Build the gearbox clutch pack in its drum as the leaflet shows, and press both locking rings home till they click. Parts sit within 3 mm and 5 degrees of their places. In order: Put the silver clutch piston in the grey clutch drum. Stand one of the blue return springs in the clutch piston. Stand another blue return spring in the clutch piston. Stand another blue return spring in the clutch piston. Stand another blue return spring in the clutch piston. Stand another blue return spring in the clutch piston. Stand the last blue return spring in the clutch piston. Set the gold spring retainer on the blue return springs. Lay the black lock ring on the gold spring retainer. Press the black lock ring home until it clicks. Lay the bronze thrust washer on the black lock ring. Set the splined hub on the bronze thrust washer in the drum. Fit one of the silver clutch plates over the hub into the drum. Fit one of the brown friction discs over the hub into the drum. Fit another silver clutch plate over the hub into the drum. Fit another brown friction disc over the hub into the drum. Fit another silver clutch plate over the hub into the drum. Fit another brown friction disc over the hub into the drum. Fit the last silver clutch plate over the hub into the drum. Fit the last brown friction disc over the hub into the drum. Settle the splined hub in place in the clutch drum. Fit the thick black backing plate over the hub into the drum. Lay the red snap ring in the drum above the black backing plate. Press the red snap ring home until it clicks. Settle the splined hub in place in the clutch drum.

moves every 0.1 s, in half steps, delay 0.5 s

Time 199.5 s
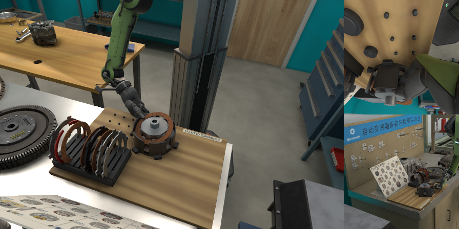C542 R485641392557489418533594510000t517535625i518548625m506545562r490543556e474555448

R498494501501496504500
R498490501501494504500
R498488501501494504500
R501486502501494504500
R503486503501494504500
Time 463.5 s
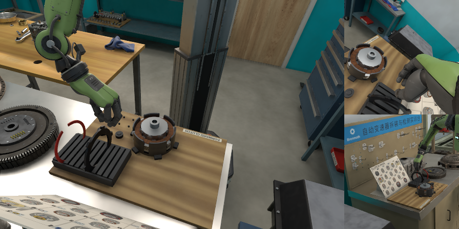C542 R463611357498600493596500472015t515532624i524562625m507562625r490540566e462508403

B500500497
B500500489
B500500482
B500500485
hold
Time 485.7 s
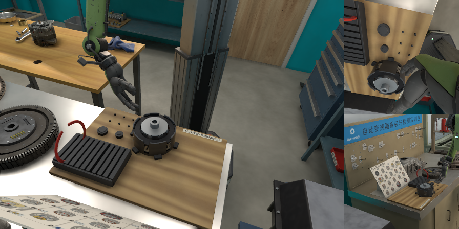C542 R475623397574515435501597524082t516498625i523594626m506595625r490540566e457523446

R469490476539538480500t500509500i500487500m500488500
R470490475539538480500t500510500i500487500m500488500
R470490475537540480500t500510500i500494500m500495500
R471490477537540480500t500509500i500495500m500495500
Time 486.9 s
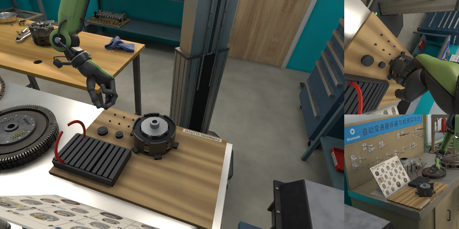C542 R453619381522558421575541551012t515532624i524559625m506560625r490540566e456519430

R475478476533544486500t500499500
R476478478533546486500
R476476478533546486500
R476474479532546489500
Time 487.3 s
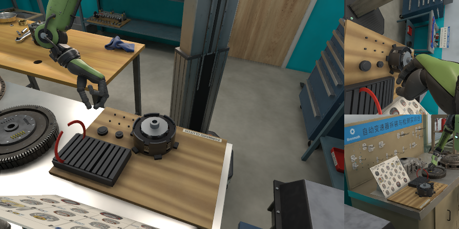C542 R445615376506577437594517529010t515535624i523560625m506560625r490540566e456517424

R482476482529542490500
R485480485521534493500
R492490492511520495500
R497496497
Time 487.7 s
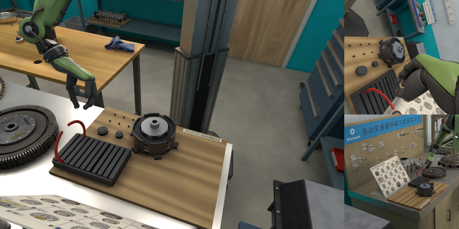C542 R440612372497589455600504503012t515534625i524560625m506560625r490540566e457516420

hold
hold
hold
R500510500e500508500
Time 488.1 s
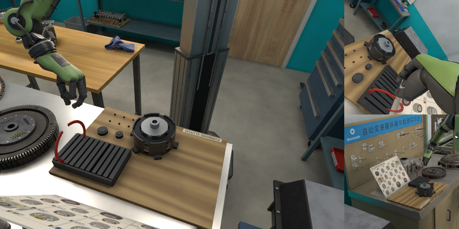C542 R436607369494597476596500474012t515533625i524560625m506560625r490540566e457514416

R501520502e500520500
R500524500e500524500
R500516500e499514498
hold
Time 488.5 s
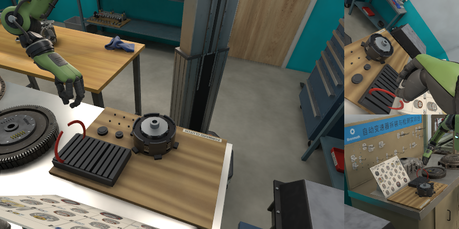C542 R435607369494597477596499471012t515533625i524560625m506560625r490540566e458514416

hold
R504510498494500502500
R502524495487500505500
R501532493482500508500
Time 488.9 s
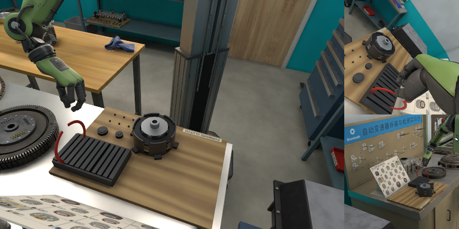C542 R435611369494597477596499471012t515533625i524560625m506560625r490540566e457517416

R500534494479500507500
R500530496479500507500
R498526496481500506500
R498524496483500507500
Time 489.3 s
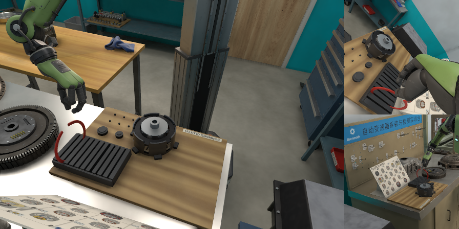C542 R436612368493596475596500471012t515533625i524560625m506560625r490540566e457518417

R501522497485500506500
R501514497
hold
hold
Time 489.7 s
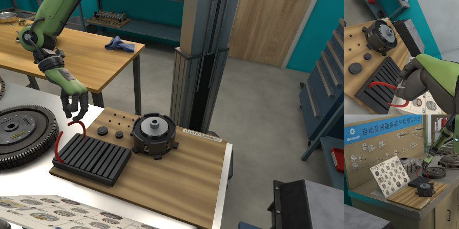C542 R435619367488591461596500471012t515533625i524560625m506560625r490540566e458525421

R500500500500500500500
Rt500505500i500496500m500496500
R500502500497500499500t500506500i500495500m500495500
Rt500506500i500495500m500495500
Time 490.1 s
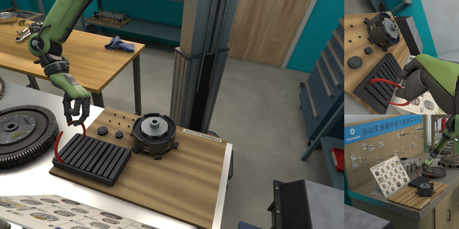C542 R435622366485587453596501471012t515533625i524560625m506560625r490540566e460530423

R503502501498500501500t500506500i500495500m500495500
Ri500495500m500495500
Rt500504498i500499499m500499499
Rt501509496i499498498m500498498r500500498
R500500500t502514494i498496497m500496496r500500497
R497488497506500498500t502520492i498491496m499491495
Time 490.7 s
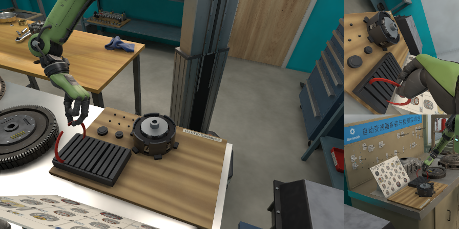C542 R435623366485587452596500470002t515538625i524556626m506556625r490540566e460531424

R496474495511500495500t502521491i498489496m499490495r500500497
R499468492513500495500r500500497
R498466490516500496500m500489495
R498464490516500496500r500500497
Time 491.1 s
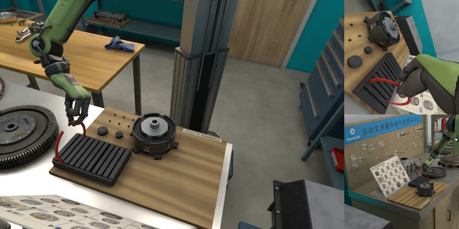C542 R435623366485586452596500471000t515540624i524555625m506555625r490540566e460531424

R496464491516500496500
R499466492514498497500
R501470493511496495500t502521491r500501498
R502480495506498498500
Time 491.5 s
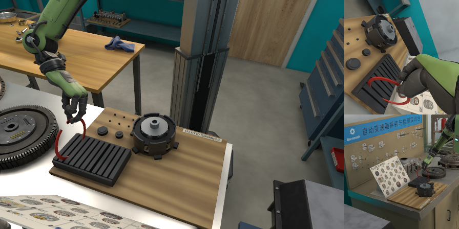C542 R435619365487590458596500471000t515542624i524554625m506554625r490540562e459527421

hold
Rt503521491r500501498
hold
hold
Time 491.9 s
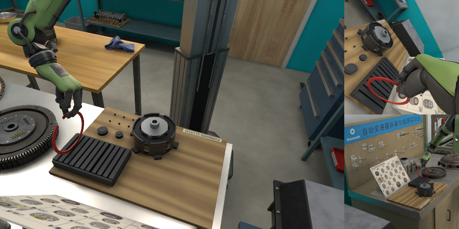C542 R434612363490594468596500471000t515541624i524554625m508554625r490540559e458520416

hold
hold
hold
hold
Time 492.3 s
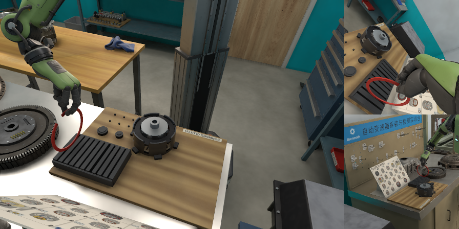C542 R435609363492595470596500472000t516541624i524554625m508554625r490542557e458519415

R514494492496488502500
R528488484493472503500
R543490478485460506500
R552494474479452507500
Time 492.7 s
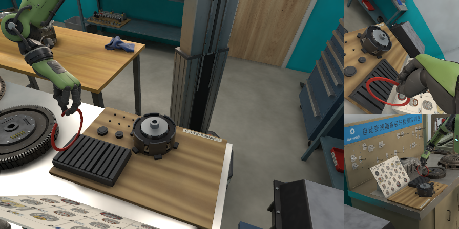C542 R435609363492595470596500472000t516541624i524554625m508554625r490542556e458519415

R557500475477450507500m497489494r500501500
R560502478476450510500
R561506479474450511500
R563508480474450511500
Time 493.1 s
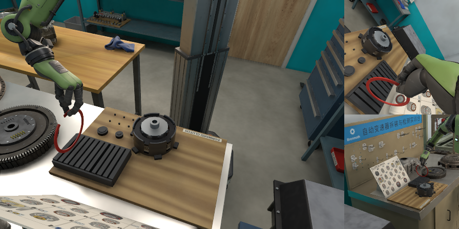C542 R437608361494594467598500481000t516541624i524554625m508554625r490542556e458518413

R564510482472452511500
R562510483470454512500
R561512486469454513500
R561514490469454515500
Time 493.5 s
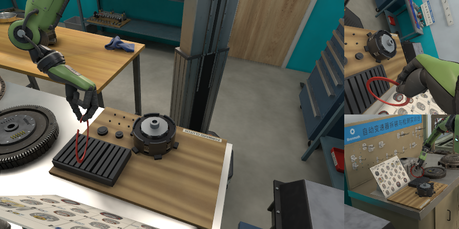C542 R451608354504586450597507521000t515541624i524554625m505554625r490543556e459513409

R558520500468456517500
R552524507466458518500
R545528516463460522500
R539532527463462522500
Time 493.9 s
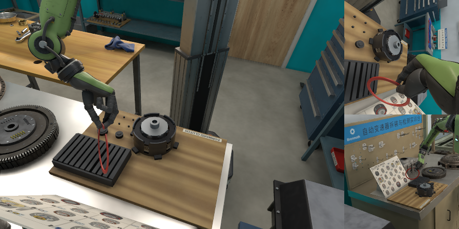C542 R463610350516577438586521547000t515541624i524554625m505554625r490543556e460511406

R530534537464466523500
R526532541462466524500
R522526543464466523500
R520522539465464521500
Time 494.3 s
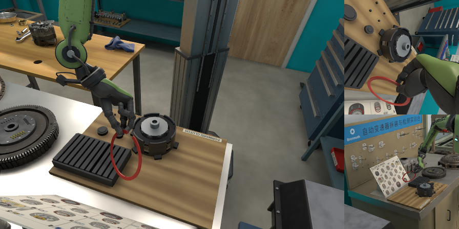C542 R476614349529563428563544564000t515541624i524554625m505554625r490543556e460510404

R516516539466462518500
R510512539467458516500
R501506545470454510500
R495502550472452505500
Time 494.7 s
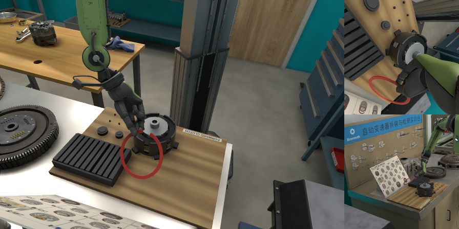C542 R483620356539549422536570562000t515541624i524554625m505554625r490543556e458512410

R483498563470456495500
R473496576465464488500
R468504586458478487500
R469514588454490489500
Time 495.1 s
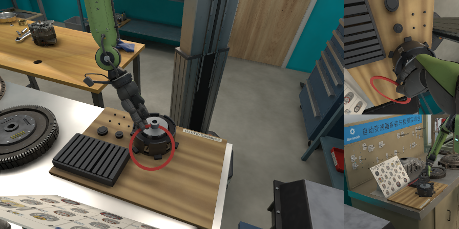C542 R487623364555536425510587548000t515541624i524554625m505553625r490543556e456517420

R482526577459500491500t502521491i497489495m501491495
R495530556468504496500
R501522528482504499500
R500508506494502500500
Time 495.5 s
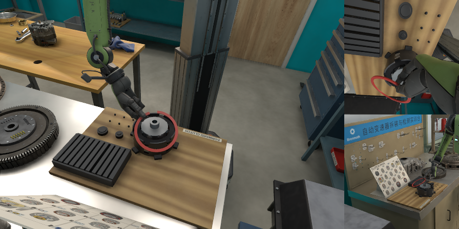C542 R485623378577519439499596528000t516541624i524554625m505553625r490543556e456522431

hold
hold
hold
hold
